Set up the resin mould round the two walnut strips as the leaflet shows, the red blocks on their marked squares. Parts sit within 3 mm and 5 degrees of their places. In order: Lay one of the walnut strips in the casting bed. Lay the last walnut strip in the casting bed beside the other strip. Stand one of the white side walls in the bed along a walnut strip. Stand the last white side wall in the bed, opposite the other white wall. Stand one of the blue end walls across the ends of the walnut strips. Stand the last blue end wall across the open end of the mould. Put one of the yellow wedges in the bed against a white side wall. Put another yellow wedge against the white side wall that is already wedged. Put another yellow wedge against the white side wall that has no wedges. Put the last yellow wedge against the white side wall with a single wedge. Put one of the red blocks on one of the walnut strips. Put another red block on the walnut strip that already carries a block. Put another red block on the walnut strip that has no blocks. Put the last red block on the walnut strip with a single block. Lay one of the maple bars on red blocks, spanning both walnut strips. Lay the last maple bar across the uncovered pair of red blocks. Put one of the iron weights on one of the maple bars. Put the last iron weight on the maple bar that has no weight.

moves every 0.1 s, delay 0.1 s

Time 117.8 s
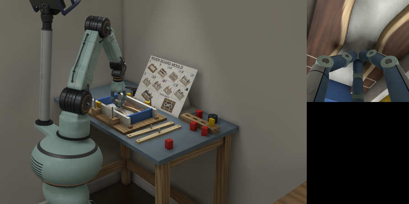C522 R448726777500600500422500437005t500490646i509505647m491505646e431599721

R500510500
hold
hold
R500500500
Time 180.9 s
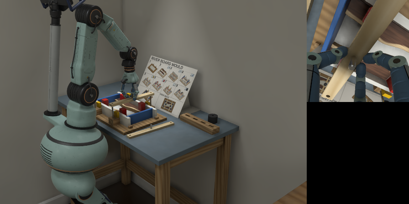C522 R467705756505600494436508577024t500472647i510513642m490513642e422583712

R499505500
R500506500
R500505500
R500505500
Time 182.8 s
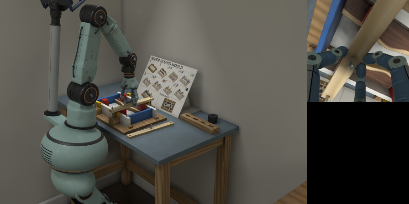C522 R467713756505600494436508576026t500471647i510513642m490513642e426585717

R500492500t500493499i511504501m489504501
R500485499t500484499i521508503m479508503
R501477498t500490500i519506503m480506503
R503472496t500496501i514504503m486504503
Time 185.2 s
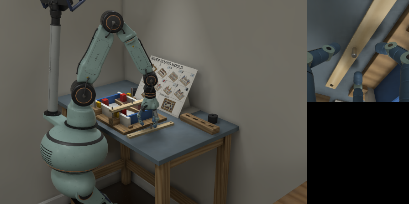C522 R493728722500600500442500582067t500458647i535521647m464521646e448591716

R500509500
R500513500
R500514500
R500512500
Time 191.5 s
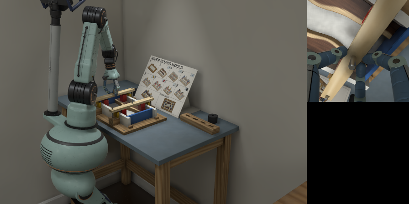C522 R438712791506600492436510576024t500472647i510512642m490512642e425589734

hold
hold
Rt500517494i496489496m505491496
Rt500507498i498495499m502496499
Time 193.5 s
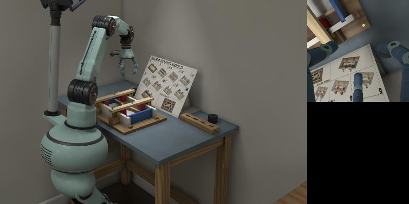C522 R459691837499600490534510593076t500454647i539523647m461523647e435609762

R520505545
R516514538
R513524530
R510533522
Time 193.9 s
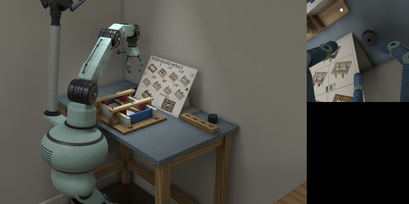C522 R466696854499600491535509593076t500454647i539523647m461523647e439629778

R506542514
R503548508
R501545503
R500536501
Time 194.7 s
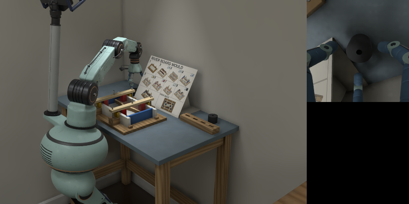C522 R468723858500600491535508593076t500454647i539523647m461523647e441642783

R500500500
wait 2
R500504501
R499509501
R499513501
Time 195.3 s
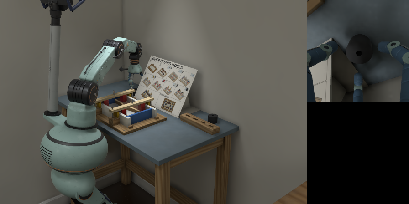C522 R468724858500600492535508593076t500454647i539523647m461523647e441643784

R500515500
R500513500
R500509500
R500505500
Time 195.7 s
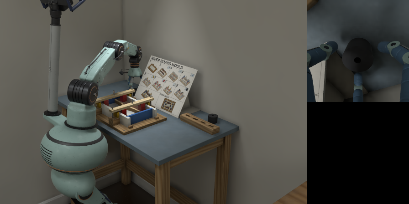C522 R468730858500600491535508593076t500454647i539523647m461523647e441645784

hold
hold
hold
Rt500512500i490493500m510493500
hold
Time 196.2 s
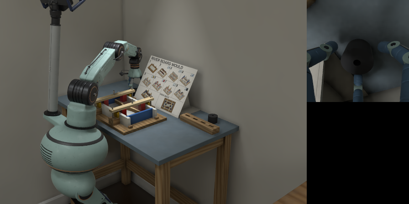C522 R468731858500600492535508593075t500454647i539523647m461523647e441645785

Rt500512500i489493500m511493500
Rt500504499i495497499m505497499
Rt500514495i483490493m517490493
Rt500504499i494497498m506497498
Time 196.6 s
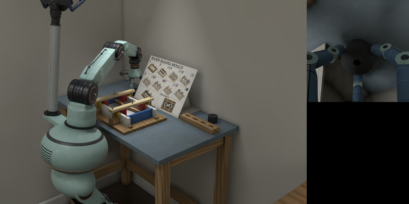C522 R468731858500600492535508593047t500468646i527515646m473516646e441645785

Rt500516495i481489492m520489492
Rt500527489i468482482m532481482
Rt500532485i462479476m538478475
hold
Rt500530485
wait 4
R500498500
hold
hold
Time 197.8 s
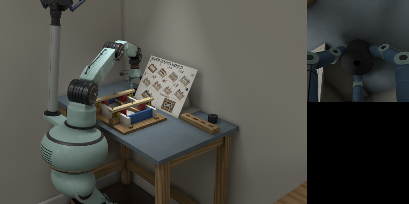C522 R468731858500600492535508593044t500470646i526514646m474516646e441645784

R499491499
R495484498
R485478494
R474473489
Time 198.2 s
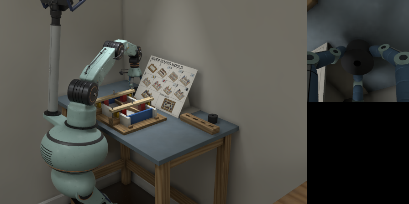C522 R466727858500600492535508593044t500470646i526514646m474516646e440640783

R465471485i463481476m537477475
R460473482
R458476480
R459476478
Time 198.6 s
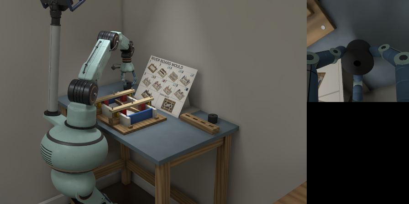C522 R451717851500600492535508593044t500470646i525515646m473515646e432623776

R464477473
R471477468
R479478462
R486478457
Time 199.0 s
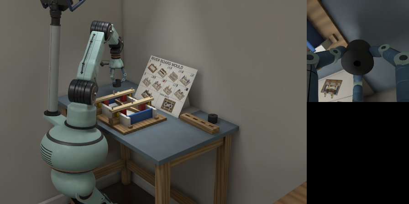C522 R436708839500600492535507593044t500470646i525515646m473515646e426607764

R493479454
R499480452
R505482451
R509484450
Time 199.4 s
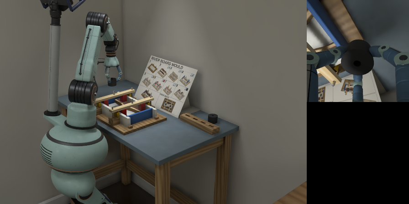C522 R434700819500600492535507593044t500470646i525515646m473515646e425594746

R510485450
R510487451
R509490456
R507495464
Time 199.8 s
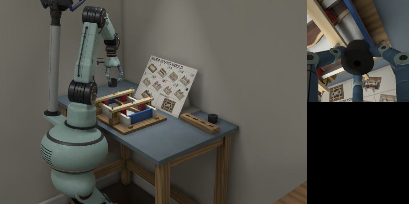C522 R438695798500600492535507593044t500470646i525515646m473515646e424587728

R505501478
R503504490
R502504497
hold
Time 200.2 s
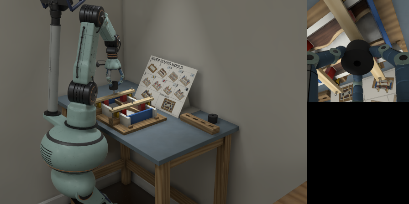C522 R439696789499600492535508593044t500470646i525515646m473515646e424586724

R500499500
hold
hold
R500499500
R500500500
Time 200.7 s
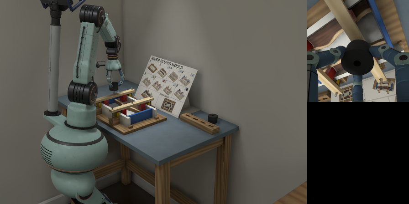C522 R439697789500600492535508593044t500470646i525515646m473515646e424586724

R500501500
R499502500
R499504500501500500500i463482477
R500504500
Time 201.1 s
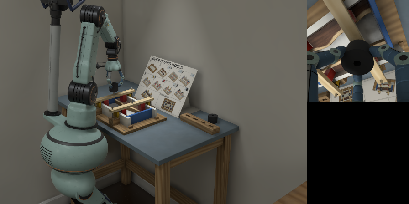C522 R439698789500600492535508593044t500470646i525515646m473515646e424586725

R500504500
R500504500
R500504499
R500504499
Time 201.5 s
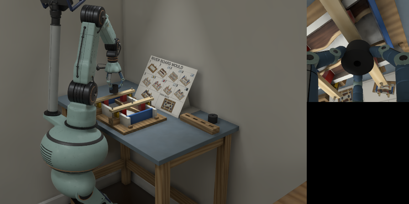C522 R439701789499600492535507593044t500470646i525515646m473515646e425586726

R500504500
R500504501
R500503500
R500503500
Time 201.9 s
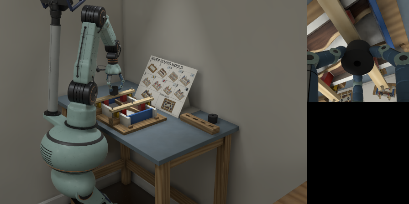C522 R439703789499600492535507593044t500470646i525515646m473515646e425587728

R500504500
R500503500
hold
hold
R500502499t500521491i472486486m529483485
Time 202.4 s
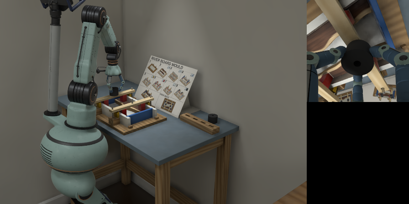C522 R439705789500600493535507594044t500470645i525515646m473516646e425587729

Rt500506498i491496497m509495497
R500502500t500499500i501501500m499500500
R500501500t500497500i503501500m498501500
R500493499t500495500i505503500m496502500
R501482499t500481500i517510500m485509500
R504468499t500479501i519511501m482511500
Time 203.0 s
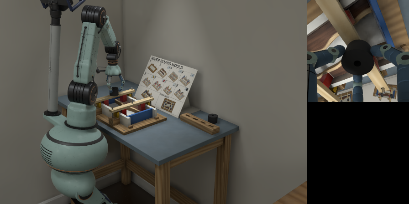C522 R439703789500600492535507593054t500465646i530518646m469518646e425586726

R510460497i514508500m486508500
R522463493t500494500m494504500
R536471490
R549484487
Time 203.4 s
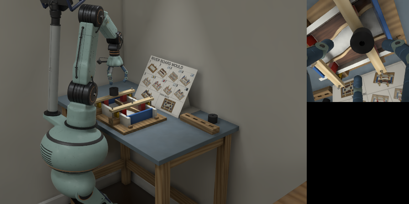C522 R446687787499600493535507594091t500446646i546527646m454527647e424584718

R557496485
R561506483501500499500
R561511483
R561514483501500499500
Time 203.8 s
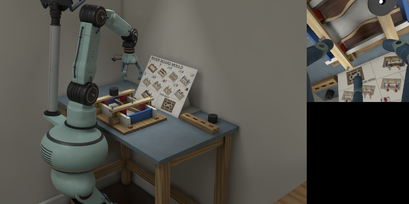C522 R470686780499600494535506594091t500446646i546527646m454527647e428586721

R561514483
R561514483501500499500
R560514484
R561515483501500498500
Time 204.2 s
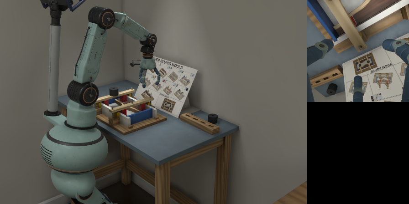C522 R496692773499600495535505594091t500446646i546527646m454527647e440590726

R561515483
R561515483501500499500
R561515483501500499500
R561515483
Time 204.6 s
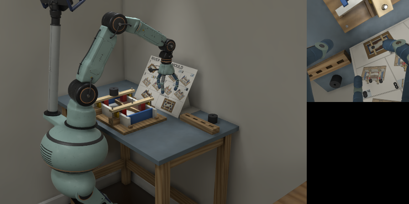C522 R522697766499600497535503594091t500446646i546527646m454527647e457599730

R560515484501500499500
R560515484502500499500
R560515484
R560516483501500498500
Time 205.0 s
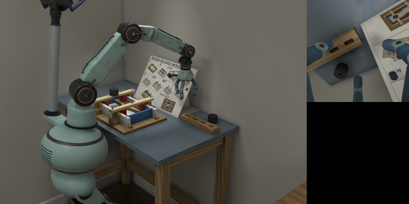C522 R548703759499600499535501594091t500446646i546527646m454527647e475614730

R560519484
R557523485
R551527487
R537530490501500499500
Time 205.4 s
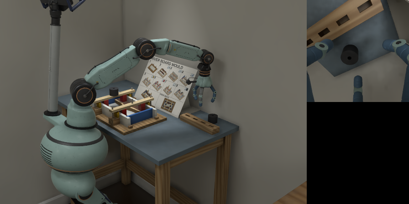C522 R573711751500600499535501594091t500446646i546527646m454527647e493639728

R523530494
R511523498
R504515500
R501508501
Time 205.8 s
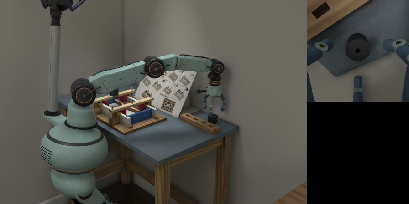C522 R582721749500600500535500594091t500446646i546527646m454527647e498652727

hold
R500501500
R500501500
hold
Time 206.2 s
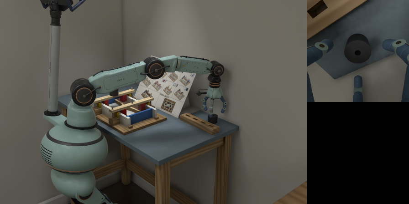C522 R582723749501600500535500594091t500446646i546527646m454527647e498652727

hold
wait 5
R500505500t500512500i489493500m510494500
R500510500
R500513500t500512500i490494500m510494500
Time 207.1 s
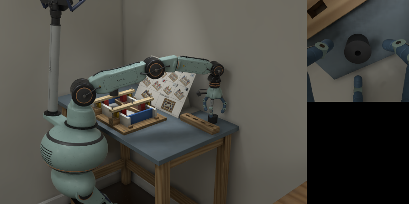C522 R582725749501600500535499594080t500453646i542524646m458525647e498653727

R500514500t500512500i490494500m510494500
R500512500t500512500i490494500m510494500
R500509500t500511500i490494500m511494500
R500505500t500507498i491494497m510494497
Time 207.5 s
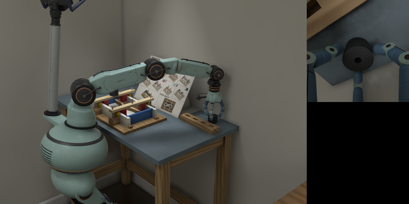C522 R582730749501600500535499594051t500468646i529517646m470518647e498655728

Rt500517493i478487490m522487490
Rt500528486i466480479m534480479
Rt500530485i464479477m536478476
Rm535478477
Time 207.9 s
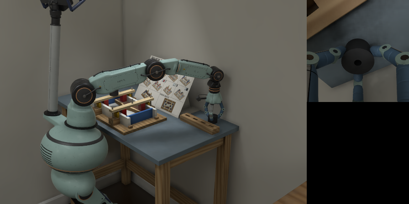C522 R582731749501600500535500594044t500471645i526516645m474516646e498655728

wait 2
R499493500
R496485500
R485476501
R472470502
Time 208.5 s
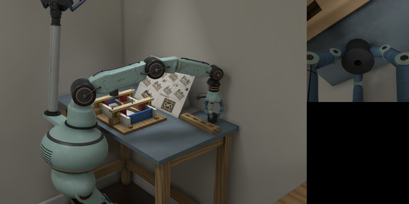C522 R579726749500600500535499594044t500470645i525517645m474516646e496647728

R460471502i468477478
R453475502m531476478
R451480502i472474479
R451482502i472474479m530475479
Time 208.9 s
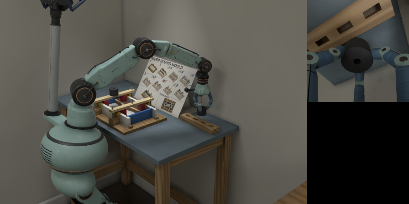C522 R560716750501600501535499594043t500469646i522518645m477518645e482621728

R449484502
R449484502i472474479m528475479
R449485502
R450485502
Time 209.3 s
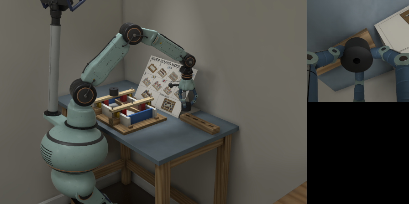C522 R538710751502600501535499594043t500468646i523516645m477517645e466605727

R450485503m527475480
R450484503
R450484503
R450485502i473475480m526475481
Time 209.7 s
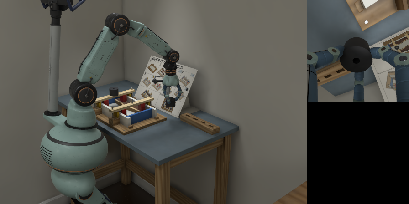C522 R516705752501600501535499594043t500468646i523516645m477516645e450593724

R450485502
R450484502
R450485503t500533484i474474480m526475481
R451486503
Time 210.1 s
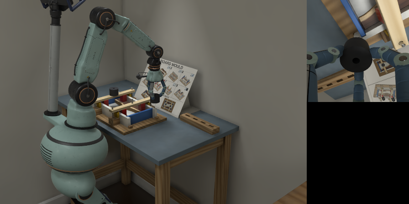C522 R495699753502600501535499594043t500467646i523515645m477516645e433586717

R450486503
R451487502i475474481m525475482
R457491502
R466496502
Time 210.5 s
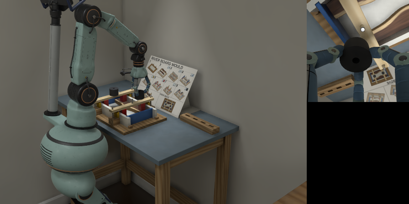C522 R474695754502600501535499594043t500467646i523515645m477515645e419582708

R479501502m523475482
R491504502
R497503501
R500501500500500501500i476474482m522475483
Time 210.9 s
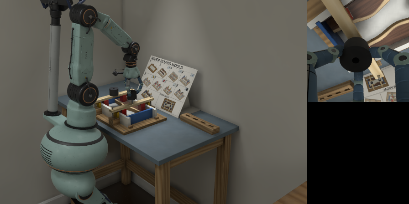C522 R468696755501600500535499594043t500467646i523514645m477515645e417582706

R500499500
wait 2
Ri477474482m521475484
hold
R501498502
R502499504499500501500
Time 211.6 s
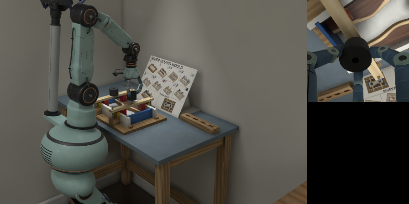C522 R468697755500600500535499594043t500466646i523514645m477514645e417582707

R502501503i478474482m520474484
R501503501
R499503500i479474483m520474485
R499504500
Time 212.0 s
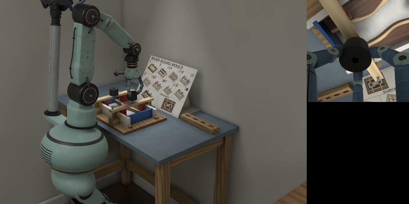C522 R469698756499600500535501594043t500466646i523514645m476514645e419583709

R500504500
R500504500t500535483i480473483m519475485
R500504500
R500504499
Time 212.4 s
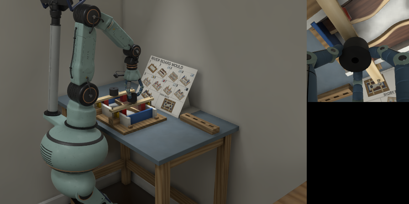C522 R468701756499600500535501594043t500466646i523513645m476514645e421583710

R500503499
R500503500i481473484m518474485
R500504500
R500504500
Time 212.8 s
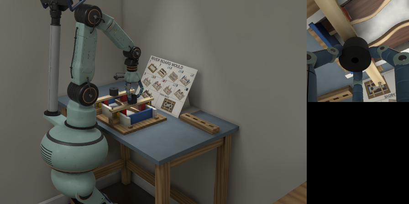C522 R469703756499600500535500594043t500465646i523513645m476513645e422583711

R500503500
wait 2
R500503500t500526490i486481490m513481491
Rt500508498i496494498m504494498
Rt500499500i501501500m499501500
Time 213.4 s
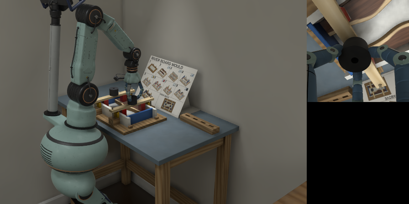C522 R469704756499600499535501594044t500464646i524513645m476513645e423583712

R499502499t500497500i503501500m497502500
R499494499t500496500i506503500m494503500
R499484499t500482500i520511501m480511501
R497474497t500476500i527516501m473516500
R494469494t500483500i521512501m479512501
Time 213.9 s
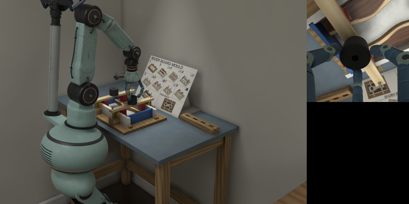C522 R468700756499600500535501594072t500452647i536520646m464521646e419582708

R490467491m490506500
R487466488i503502500m497502500
R484468484
R482471483
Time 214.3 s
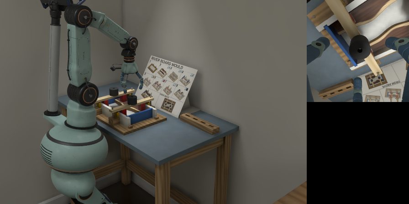C522 R464685751500600500535500594103t500440647i552529647m448530647e407582697

R485478486
R491486491
R496493496
R498497498
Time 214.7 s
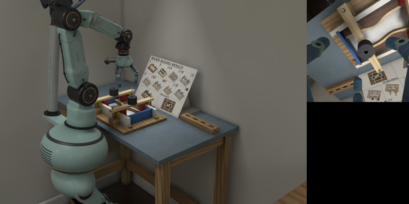C522 R458677746500600500535500594103t500440647i552529647m448530647e400583690

hold
hold
hold
hold
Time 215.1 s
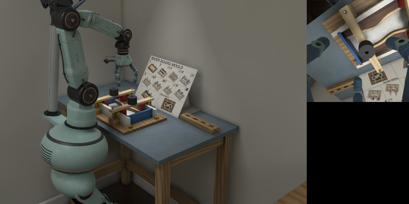C522 R458676746499600500535501594103t500440647i552529647m448530647e400583690

hold
hold
hold
hold
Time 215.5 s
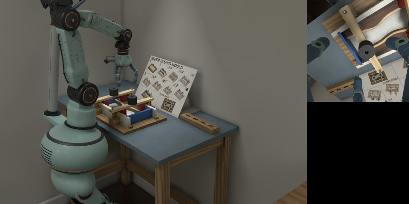C522 R458676746499600500535501594103t500440647i552529647m448530647e400583690

hold
hold
hold
hold
